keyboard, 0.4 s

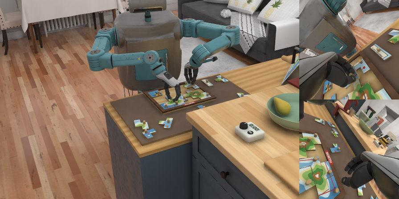R 58 879 1633, 0 100 0, 78 0 -62, 19, tips 15 30 124, 23 64 125, 7 63 125. L 169 886 1815, 0 100 0, 50 0 -87, 5, tips 15 -36 124, 24 -55 125, 7 -56 125. Base. Camera 968, -3 48 88, 100 6 0

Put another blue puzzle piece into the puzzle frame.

L> a19 f20 w9 e3 x5
